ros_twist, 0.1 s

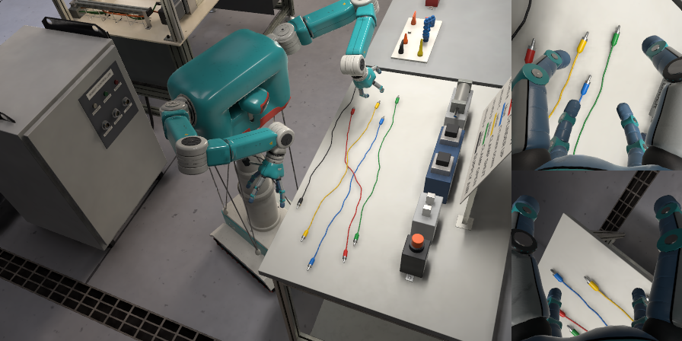R 421 -234 171, 7 -55 -84, -10 83 -55, 126, tips 0 -73 123, 72 0 123, 0 72 123, -72 0 123. L 358 395 170, -3 54 -84, -7 84 54, 84, tips 0 61 124, 43 0 127, 0 -36 128, -43 0 127. Base. Camera 1265 -783 1437, -56 36 -75, 67 72 -16

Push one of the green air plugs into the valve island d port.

right_twist: {linear: {x: 0.000, y: 0.000, z: 0.000}, angular: {x: 0.00, y: 0.00, z: 0.00}}
right_gripper: {position: 0.126}
right_thumb: {thumb_x: 0.000, thumb_y: 0.000, thumb_z: 0.000}
right_index: {index_x: 0.000, index_y: 0.000, index_z: 0.000}
right_middle: {middle_x: 0.000, middle_y: 0.000, middle_z: 0.000}
right_ring: {ring_x: 0.000, ring_y: 0.000, ring_z: 0.000}
left_twist: {linear: {x: 0.000, y: 0.000, z: 0.000}, angular: {x: 0.00, y: 0.00, z: 0.00}}
left_gripper: {position: 0.063}
left_thumb: {thumb_x: 0.000, thumb_y: 0.000, thumb_z: 0.000}
left_index: {index_x: -0.022, index_y: 0.000, index_z: -0.009}
left_middle: {middle_x: 0.000, middle_y: 0.054, middle_z: -0.019}
left_ring: {ring_x: 0.022, ring_y: 0.000, ring_z: -0.009}
cmd_vel: {linear: {x: 0.000, y: 0.000}, angular: {z: 0.00}}
